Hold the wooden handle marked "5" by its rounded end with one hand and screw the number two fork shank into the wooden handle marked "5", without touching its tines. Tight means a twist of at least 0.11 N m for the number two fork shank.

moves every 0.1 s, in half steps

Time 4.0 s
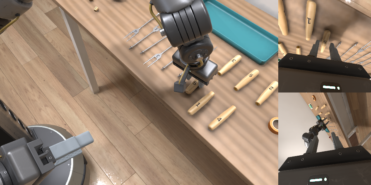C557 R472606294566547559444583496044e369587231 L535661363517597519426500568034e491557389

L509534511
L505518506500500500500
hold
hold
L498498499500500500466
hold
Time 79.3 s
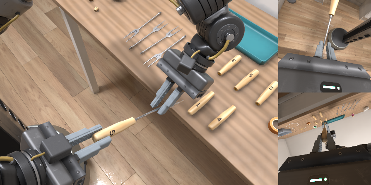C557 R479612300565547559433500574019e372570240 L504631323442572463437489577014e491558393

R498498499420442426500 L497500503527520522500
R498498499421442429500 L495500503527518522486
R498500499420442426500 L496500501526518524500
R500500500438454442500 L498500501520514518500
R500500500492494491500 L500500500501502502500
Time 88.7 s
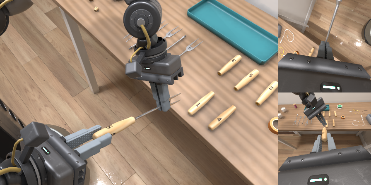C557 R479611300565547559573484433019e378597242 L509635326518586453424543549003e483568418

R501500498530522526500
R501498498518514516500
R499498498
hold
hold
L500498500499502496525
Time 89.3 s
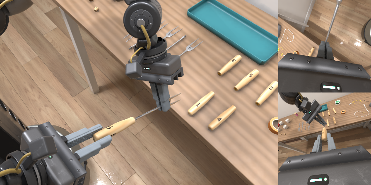C557 R479611300565547559565506424018e378597243 L509635326518587453423542548004e483567418

hold
hold
hold
hold
hold
R500500500508506509500 L497496497
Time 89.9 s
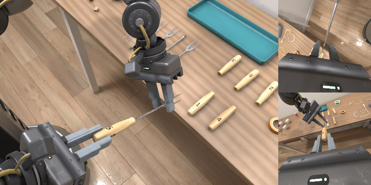C557 R479611299565547559565506424018e378597242 L509635326519586453424544549029e483568418

R500500500533524529500 L488490490
R499500502556540550500 L480482484
R498500501568548560500 L472474475501500498500
R498498499569548562500 L465468471
R498500499569548562500e505516512 L463466470502500499500
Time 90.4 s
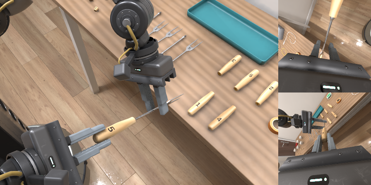C557 R479611300565547559528558423018e379602246 L504631321520586453425544549029e483561414

R498500499567548562500 L464468473502500499487
R498500499567550562500e503504503 L469474476
R500500500559544553500 L476482482
R499498502535526531500 L488490490
hold
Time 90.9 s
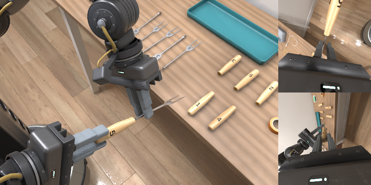C557 R479611299565547559472588461018e380604248 L497625316521587454425544549016e481552408

R500500500
L500500500500502500484
L498500499
hold
R500498500502500501500
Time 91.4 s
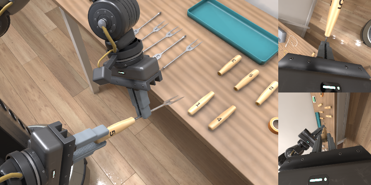C557 R479611300565548559471588461018e380605248 L497625316520587454425544549004e481552408

hold
hold
R500498500501500498532
hold
hold
hold
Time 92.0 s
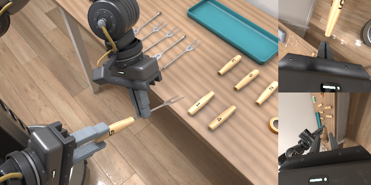C557 R479611300566547559471588462029e380605248 L497625316520587454425544550004e481552408

hold
hold
R495496496500500500509 L503500503
R484488485 L510504509
R471476473 L520514523502498501500
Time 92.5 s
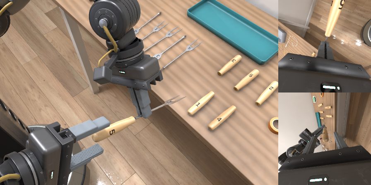C557 R478610299566547559471588462059e380605247 L498626317520587454426544550004e481553409

R459462463 L536524542508498500500
R454452459e469470449 L550532563516498501500
R456442460e467456449 L559538582527498502500
R462440466 L562540593530498503500
R469448472 L565540598532498503500
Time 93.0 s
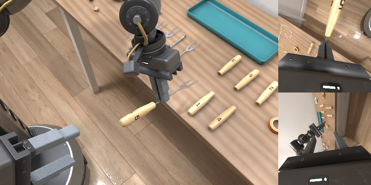C557 R468599289566547559471588462059e373598236 L510634333519593468424535555004e481558414

R477462481e483468478 L567540599532498503500e501494498
R488480490 L569540600534498504500e507484477
L569540600535498502500e509484469
L567540599535498502500e513486462
L567540599535498502500
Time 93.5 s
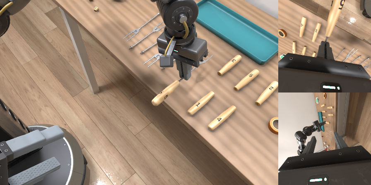C557 R465594287566547559471588462059e371594234 L524643354516598491423518561004e483556409

R498498499 L567538599535498502500
L561542589531498501500
L547554568525498501500
L531566545516498501500
R500500500 L515570521
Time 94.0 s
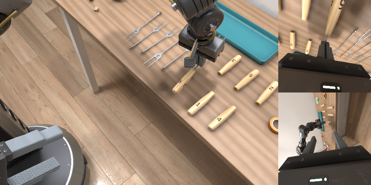C557 R465594287566547559471588462059e371594233 L539656375514598517421500562004e489558399

L507560506
L500540500
L498520499
hold
hold
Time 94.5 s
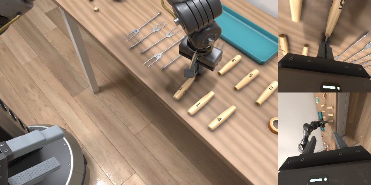C557 R465594287566547559471588462059e371594234 L540665376514597518421500562004e491563398

hold
hold
L500500500500500500522
hold
hold
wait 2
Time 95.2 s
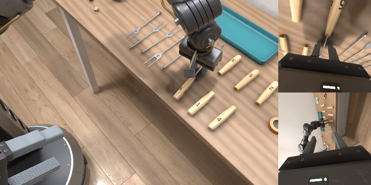C557 R465594287566547559471588462059e371594234 L540665376514597518421500562026e491564398

hold
L500492500
L498478499
L499460498
L497442497
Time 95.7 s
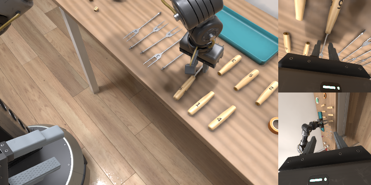C557 R465594287566547559471588462059e371594234 L540660376514597518421500562026e490561398

L493428494500500500519
L490416491e478456504
L491414489500500500534
L492424491
L493444494
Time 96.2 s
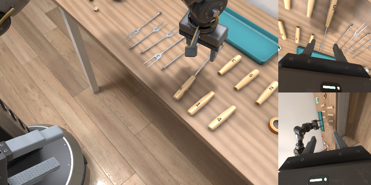C557 R465594287566547559471588462059e371594234 L538641374515597517422501562060e485551399

L495472496
L498492499
hold
hold
hold
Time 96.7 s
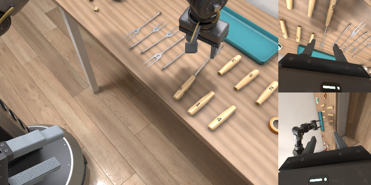C557 R465594287566547559471588462059e371594234 L538639374514597517421500562060e484548398

hold
hold
hold
hold
hold
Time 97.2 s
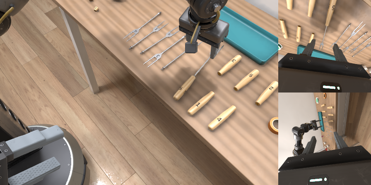C557 R465594287566547559471588462059e371594234 L538639374514597517421500562060e484548398

done
